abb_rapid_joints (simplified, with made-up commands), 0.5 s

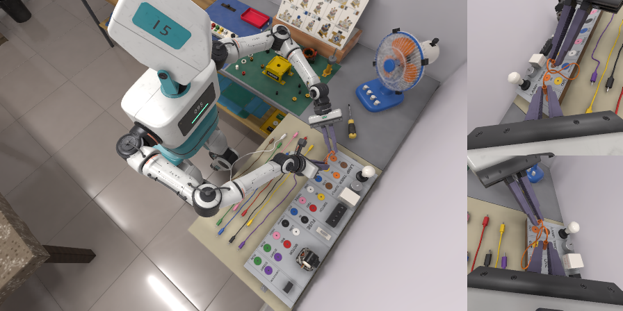R joints 89 5 -105 73 -118 31 9, 626 158 106, 53 57 -63, 85 -33 41, 12. L joints 67 64 -80 93 -85 26 -50, 628 251 92, 65 -51 -57, -76 -50 -42, 12. Torso joints 328. Base. Camera 564 -332 1096, -26 31 -91, 84 54 -6
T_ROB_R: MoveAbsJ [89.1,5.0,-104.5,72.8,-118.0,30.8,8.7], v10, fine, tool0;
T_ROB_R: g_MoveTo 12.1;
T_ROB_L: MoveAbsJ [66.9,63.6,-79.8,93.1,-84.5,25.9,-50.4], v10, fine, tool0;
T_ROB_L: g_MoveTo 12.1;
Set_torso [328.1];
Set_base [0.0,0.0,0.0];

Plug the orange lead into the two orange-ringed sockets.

T_ROB_R: MoveAbsJ [78.9,-2.1,-94.6,47.8,-93.8,24.3,-4.8], v200, fine, tool0;
T_ROB_R: g_MoveTo 0.0;
T_ROB_L: MoveAbsJ [65.2,61.4,-79.4,87.6,-76.2,25.3,-33.2], v50, fine, tool0;
T_ROB_L: g_MoveTo 0.3;
